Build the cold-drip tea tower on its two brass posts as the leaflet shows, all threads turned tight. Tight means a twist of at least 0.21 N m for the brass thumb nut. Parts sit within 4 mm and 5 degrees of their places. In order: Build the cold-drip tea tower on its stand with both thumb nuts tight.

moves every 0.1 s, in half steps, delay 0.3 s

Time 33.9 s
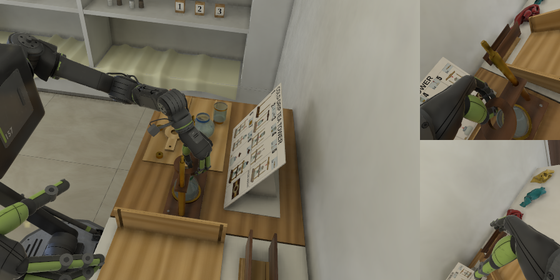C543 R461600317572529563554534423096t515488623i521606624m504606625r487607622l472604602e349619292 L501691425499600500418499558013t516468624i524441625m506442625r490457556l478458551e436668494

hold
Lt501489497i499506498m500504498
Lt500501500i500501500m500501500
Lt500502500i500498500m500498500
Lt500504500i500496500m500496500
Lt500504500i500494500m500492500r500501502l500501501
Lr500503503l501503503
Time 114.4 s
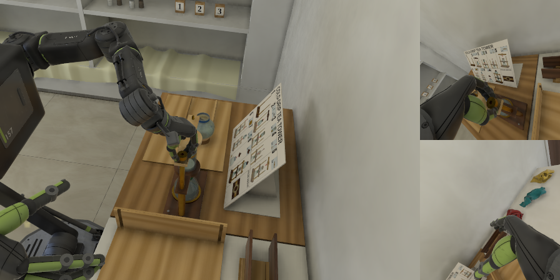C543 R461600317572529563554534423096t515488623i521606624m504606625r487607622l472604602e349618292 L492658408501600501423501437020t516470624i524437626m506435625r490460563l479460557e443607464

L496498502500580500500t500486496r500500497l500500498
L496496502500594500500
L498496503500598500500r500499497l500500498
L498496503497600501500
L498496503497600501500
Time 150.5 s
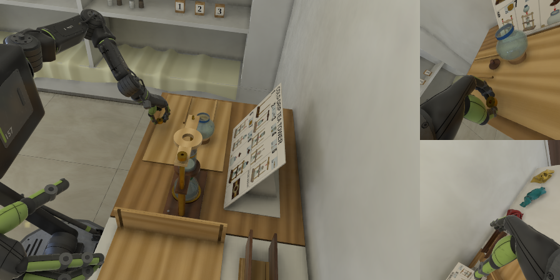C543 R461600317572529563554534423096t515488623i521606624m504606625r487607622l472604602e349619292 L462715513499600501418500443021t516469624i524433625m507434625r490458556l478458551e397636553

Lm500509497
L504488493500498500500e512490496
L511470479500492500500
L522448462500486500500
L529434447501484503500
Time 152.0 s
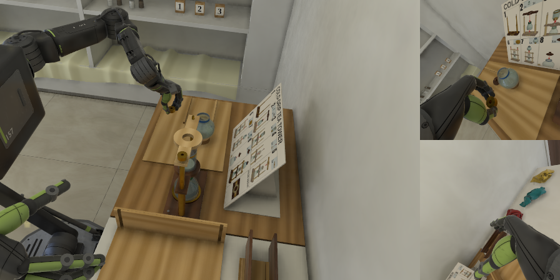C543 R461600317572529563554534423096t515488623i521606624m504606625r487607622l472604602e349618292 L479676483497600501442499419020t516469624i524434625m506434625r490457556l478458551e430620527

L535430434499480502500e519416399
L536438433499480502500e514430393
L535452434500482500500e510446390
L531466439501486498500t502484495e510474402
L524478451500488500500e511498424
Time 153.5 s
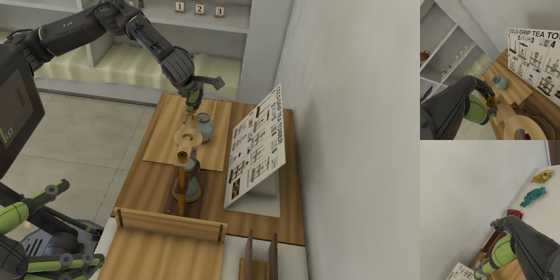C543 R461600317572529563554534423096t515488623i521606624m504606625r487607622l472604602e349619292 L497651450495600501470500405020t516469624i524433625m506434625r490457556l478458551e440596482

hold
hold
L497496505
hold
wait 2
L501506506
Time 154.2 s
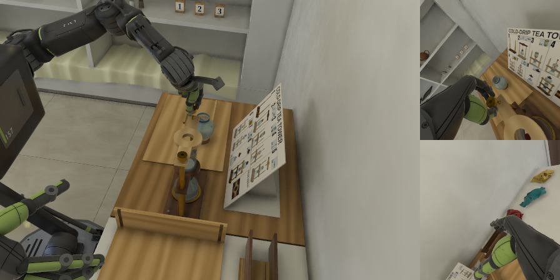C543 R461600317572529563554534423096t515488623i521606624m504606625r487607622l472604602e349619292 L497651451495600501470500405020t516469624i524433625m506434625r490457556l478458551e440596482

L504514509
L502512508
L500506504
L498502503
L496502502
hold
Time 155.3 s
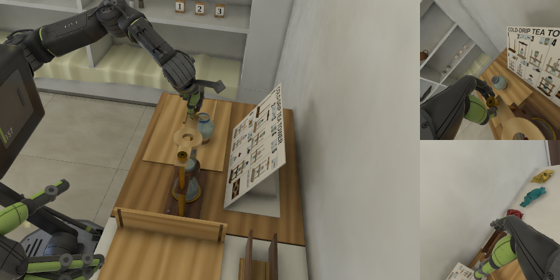C543 R461600317572529563554534423096t515488623i521606624m504606625r487607622l472604602e349619292 L498654452495600501470500405020t516469624i524433625m506434625r490457556l478458551e441598483

L499500502
L499504502497500501500
L499506502
L499504502500500500500t500486495i498506499m500508497
L497504501t500489496i499505499m500506497
L496504502i499505499
L498504503t500489497
L498504503
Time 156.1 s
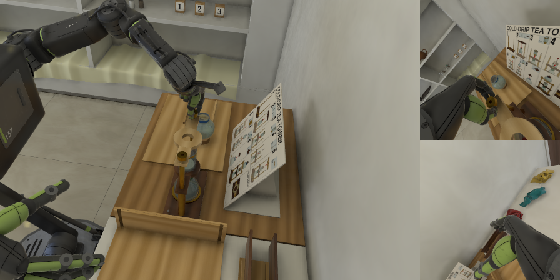C543 R461600317572529563554534423096t515488623i521606624m504606625r487607622l472604602e349619292 L498656451495600501470499405020t516469623i523433625m506434625r490457556l478458551e441599483

L499504502
L497502501
hold
Lm500507498
hold
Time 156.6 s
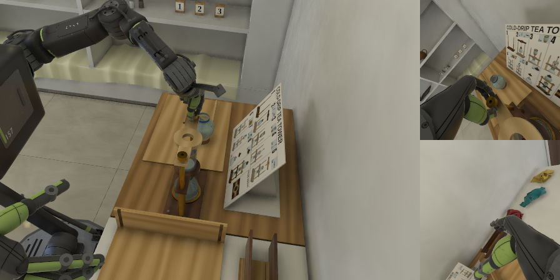C543 R461600317572529563554534423096t515488623i521606624m504606625r487607622l472604602e349619292 L498657451495600501470499405021t516469623i523433625m506434625r490457556l478458551e441600483

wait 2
Lt500494499i500503500m500504499
Lt500501500i500501500m500501500
Lt500502500i500498500m500498500
Lt500504500i500496500m500496500
L499500502
hold
Lt500502500i500500499
Lt500503500r500502504l500500503
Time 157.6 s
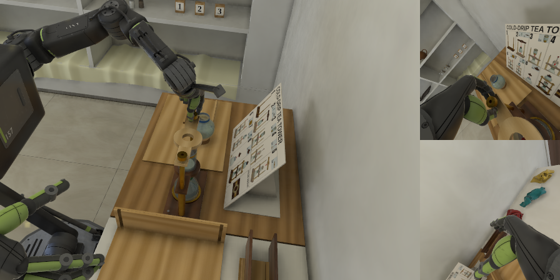C543 R461600317572529563554534423096t515488623i521606624m504606625r487607622l472604602e349619292 L498657451495600501470499405026t516471624i523430626m506431625r490457556l478458551e441600483

L497498505499500497500r500501504l501502505
L497498505499500494500t499503501r500501507l501503504
L495496504500500493500i500500501r500501505l501502504
L495496504500500493500r500501504l500501504
Ll500500503
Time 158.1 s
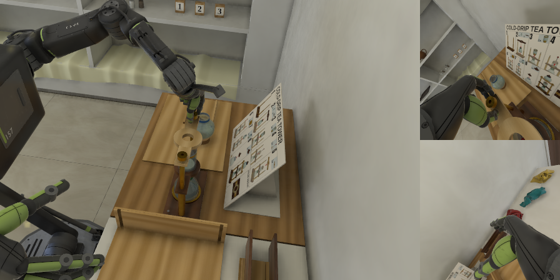C543 R461600317572529563554534423096t515488623i521606624m504606625r487607622l472604602e349619292 L498658452497600500470499405032t516476624i523429625m506429625r490459561l479460556e441599484

Lr500500502
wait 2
Lt500494500i500506500m500505500
hold
Lt500494500i500507500m500505500
Lt500494500i500502500m500505500
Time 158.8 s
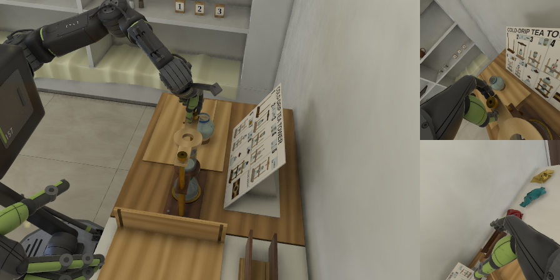C543 R461600317572529563554534423096t515488623i521606624m504606625r487607622l472604602e349619292 L498657452500600500470500405033t515477625i523429626m506429625r490460566l479461559e441599485

Lm500503500
Lt501494498i499506498m500503499r500500499
Lt501488496i499510497m500505497r500500497l501500497
Lt501487496m500506497
Lm500506497r500500497
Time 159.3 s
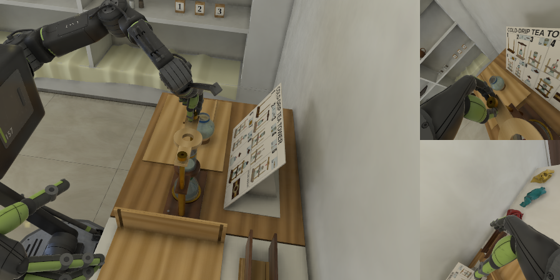C543 R461600317572529563554534423096t515488623i521606624m504606625r487607622l472604602e349619292 L498657452500600501470500405021t515470625i524434626m506435626r490460566l479461559e441599485

Lr500500497l501500497
Lr500500497
Lm499505498r500500497l500500498
Lt502487496m499506498r500500497l500500498
L499498502501508498500t501488496m500505498l500499498
L499498502501522498500t501489497r499499498
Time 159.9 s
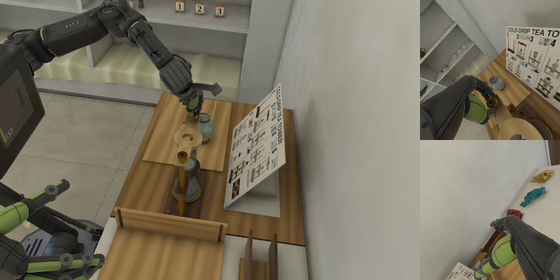C543 R461600317572529563554534423096t515488623i521606624m504606625r487607622l472604602e349619292 L498657452500600500470500405020t515470624i524435626m506436625r491460560l479461554e441599485

L499496502498548499500t502488496l500499499e488484537
L499496502498576499500t502486496i498510497m500506498r500499499l500499499
L499496502500594500500t503485495m500507497r500499499
L499496502500600500500t503487496i499509497m500506498r500499499l500499499e474496585
L499496502500600500500t502489497i499508498m500504499r500499499
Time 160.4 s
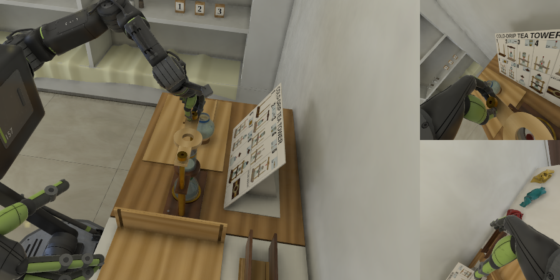C543 R461600317572529563554534423096t515488623i521606624m504606625r487607622l472604602e349619292 L498658452500600501446501416020t514470624i524435626m506435625r490459558l479460552e440597490

L500494500498598499500i499507498r500499499
L500494500498596499500r500499499e473528575
L499494502498594499500
L499494502500592500500t503485496i499508498m500505498
L500494500501586498500t503483495i499509498
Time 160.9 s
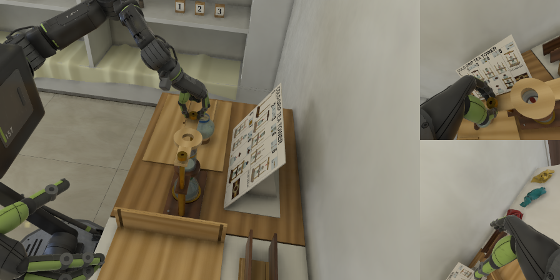C543 R461600317572529563554534423096t515488623i521606624m504606625r487607622l472604602e349618292 L498658452500600501400500494020t515471624i524436625m506436625r490458556l478459551e433598513

L498494499499582497500t502483495
L497494501498582499500e511558509
L499494502500584500500e524576492
L499496502500590500500e538576467
L497496501499596502500
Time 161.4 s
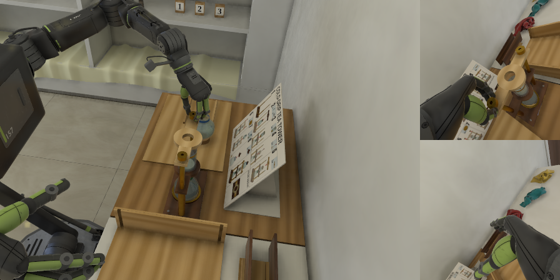C543 R461600317572529563554534423096t515488623i521606624m504606625r487607622l472604602e349619292 L498658452500600501433500575020t516471624i524436626m507437625r490457556l478458551e431613525

L497498501500600500500
L496498500502602501500
L494498501502588501500t499492498i499505499m500502499
L494498501502560501500t500501500i500501500m500501500
Lt500502500i500498500m500498500
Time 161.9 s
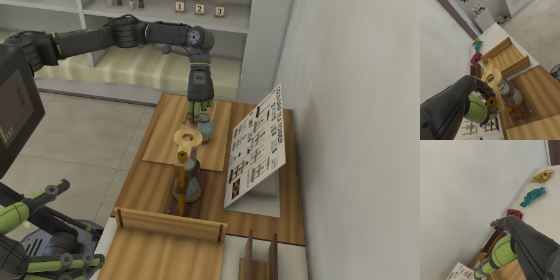C543 R461600317572529563554534423096t515488623i521606624m504606625r487607622l472604602e349618292 L498658452501600500517500599019t517470624i524435626m507437625r490457556l478458551e441624509

L493498503502492501500t500504500i500496500m500496500
L495498504502458501500t499504500i500494499m500493500r500501502l500501501e484500551
L497498505502426501500t499504499i500496499m500496500r500503503l501503503
L497496505500408500500t499501500i500499500r500502506l500502505
L496498502500400500500t499500500r500501504e458490580
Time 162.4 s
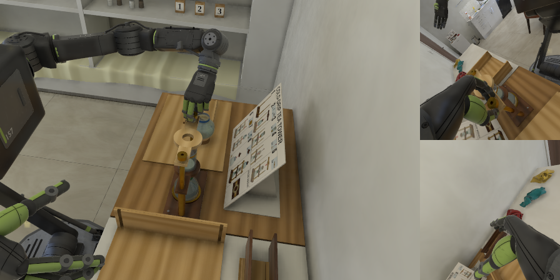C543 R461600317572529563554534423096t515488623i521606624m504606625r487607622l472604602e349618292 L498657452501600500528500596029t517475625i524431626m507432625r490458556l478459551e443624505

L497498501500404500500r500500503l500500502
L498498499498410499500r500500502l501500502e469468542
L497498501498414499500m500499500r500500502
L497498501498414499500r500500502l500500502
L497498501498414499500r500500502l500500502
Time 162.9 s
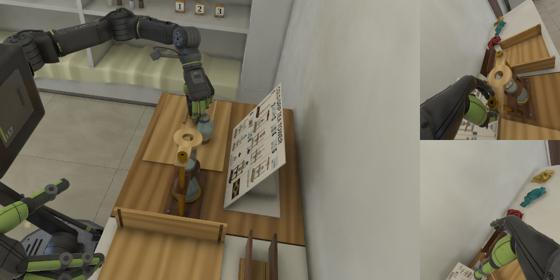C543 R461600317572529563554534423096t515488623i521606624m504606625r487607622l472604602e349618292 L498657452500600501451499587031t515477624i524430626m507431625r490460562l478461556e434622522

L497498501498412499500r500500502
L497498501499408502500e516462460
L497500501499406502500
L497498501500402500500
L499498502500400500500
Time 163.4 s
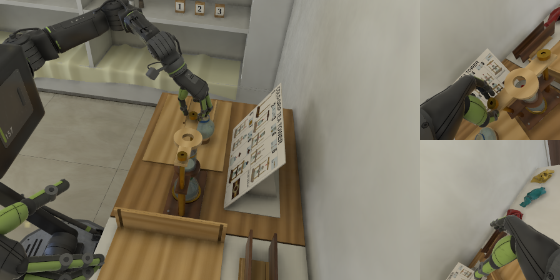C543 R461600317572529563554534423096t515488623i521606624m504606625r487607622l472604602e349618292 L498658452500600500403500523032t515476624i524430626m507430625r490460565l479461559e432613524

L499498502500400500500e532482412
L496500502501402503500
L496500502501402503500t500496500i499506499m500503500e522488405
L494502501501422503500t500495500i499507499m500504500e512480418
L496498500502448501500t500495500i500506500m500504501e503480440
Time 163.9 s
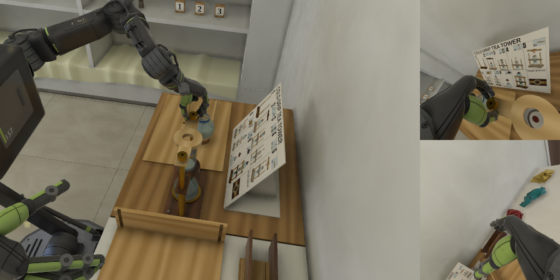C543 R461600317572529563554534423096t515488623i521606624m504606625r487607622l472604602e349619292 L498657452501600500423501437032t515476624i524430626m507430625r490460566l479461559e439606505

L496498502500472500500t500495500i501500500m500504500
Lt500498500m499500500
Lt500495499i499504499m500503499
L496498502t501490497i498508498m500505498r500500497l500499498
Lt500493498i499506499m500504499l501500497
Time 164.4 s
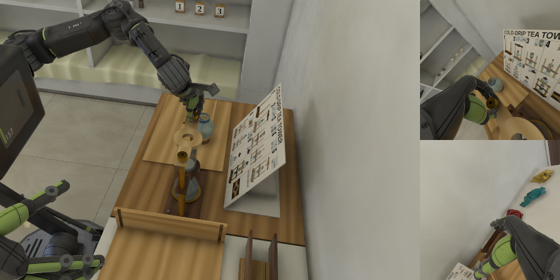C543 R461600317572529563554534423096t515488623i521606624m504606625r487607622l472604602e349619292 L498657452501600500465501406023t515472625i525434626m506434626r490460566l479461559e442602488

L497498501500512500500t501492498i499506499m500503499r500500497l501499497
L497498501500530500500t501490497i499507498m500504498r500500497l501499498
L498496503500556500500r500500497l500500498e488486545
L498496503500582500500r500500497l500500498
L499496502500594500500r500500497l500500498
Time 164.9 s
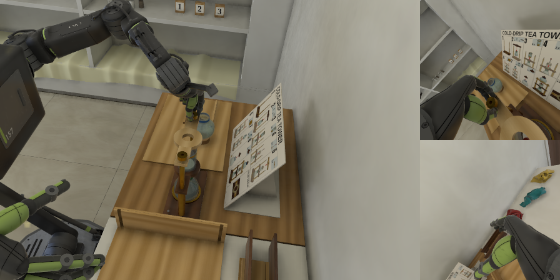C543 R461600317572529563554534423096t515488623i521606624m504606625r487607622l472604602e349619292 L498658452501600501456501410021t516470624i524435626m506435625r491460562l479460556e441602491

L499496502500598500500l500499498e471504583
L499496502500598500500m500503499r499499498l500499498
L499494502500598500500t501489497
L499494502498596499500t501490497r500499499l500499499e473528568
L498494503498594499500t501488497m500504499r500498499l500499499
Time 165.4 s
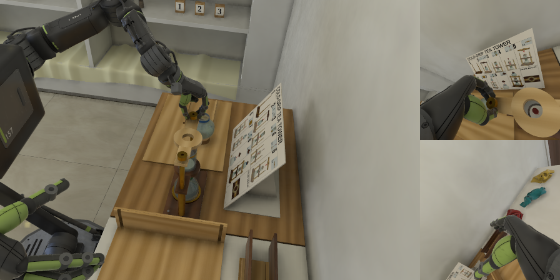C543 R461600317572529563554534423096t515488623i521606624m504606625r487607622l472604602e349619292 L498658452500600501403500476021t516471624i524436625m506435625r490460558l479459552e435602512

L498494503498590499500t501486496i498507498m500505498
L501496503498586499500t500485496i498508498
L501496503500582500500r500499499
L499494502500584500500e516556494
L501496503500586500500e527562477
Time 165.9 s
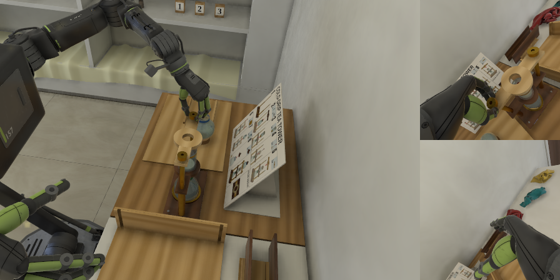C543 R461600317572529563554534423096t515488623i521606624m504606625r487607622l472604602e349618292 L498658452500600501419499559020t516471624i524436625m506436625r490458556l478458551e430611525

L501496503500590500500
L499496502500596500500
L499498502500598500500
L497498501499596502500t498489497i499507498m500503499
L497498501501574503500t499497499i500503499m500501499
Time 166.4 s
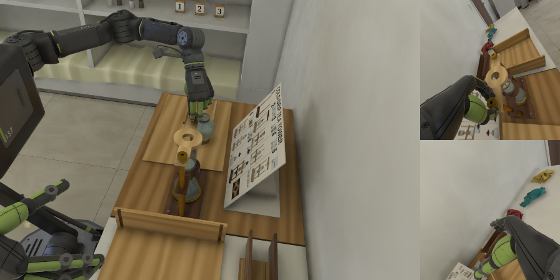C543 R461600317572529563554534423096t515488623i521606624m504606625r487607622l472604602e349618292 L498658452501600501489499599020t518470624i524435626m506436625r490457556l478458551e438624517

L497498501502546501500t500501500i500499500m500499500
L494498501502510501500t500503500i499497500m500497500
L494498501502474501500t500504500i499496500m500495500
L495498504502438501500m500498500e478502571
L497496505500414500500t500502500i500497500m500499500r500500501
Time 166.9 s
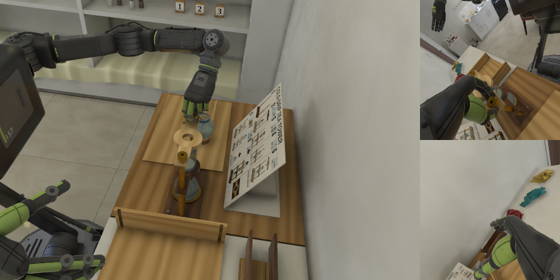C543 R461600316572529563554534423096t515488623i521606624m504606625r487607622l472604602e349618292 L498657452501600500543500590023t518472624i524434626m506435625r490457556l478458551e444623499

L495496504500404500500t498501500i500499500r500501502l500500503
L497496501500402500500t498501500m500499501r500502506l501502505e457482572
L498498499498408499500t498501500r500501504l501503504
L496498500498412499500r500503504l500502504
L497498501498414499500r500502503l500501504
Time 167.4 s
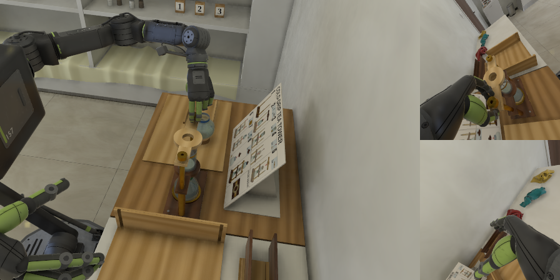C543 R461600317572529563554534423096t515488623i521606624m504606625r487607622l472604602e349619292 L498657452500600502467499594030t516475624i523430626m506431625r490458559l478459554e435622521

L497496501498416499500i500501500r500501503l500500503
L497498501497414501500e502462485
L497500501499406502500r500500502
L499498502500402500500r500499501
L500498500500402500500r500499501
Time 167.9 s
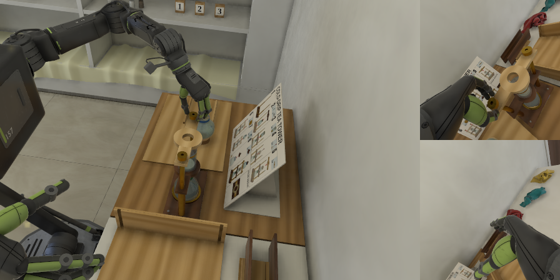C543 R461600317572529563554534423096t515488623i521606624m504606625r487607622l472604602e349619292 L498658452500600501408500540031t516476624i523430626m506430625r490461564l478461559e431614524

L497498501500400500500e531474425
L497498501500402500500
L496500502500400500500
L496502502499400502500e527490406
L494502501501414503500t499495500i500506500m500505500e515478413
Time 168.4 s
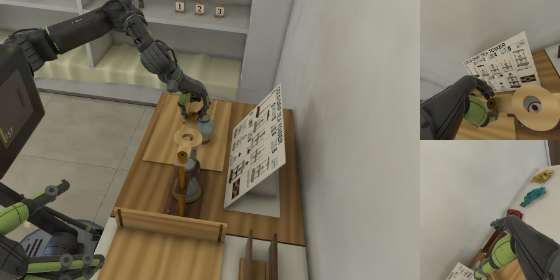C543 R461600317572529563554534423096t515488623i521606624m504606625r487607622l472604602e349619292 L498657452501600500409501459031t516476624i523431626m506431625r490460565l478461559e437608512

L496498500501438503500e506476431
L496496502500464500500t500495500i500507500m500506500
L496498502500484500500t500495500i500502499m500501499
Lt500499500i500503499m500502499
Lt501494498i499505498m500504498
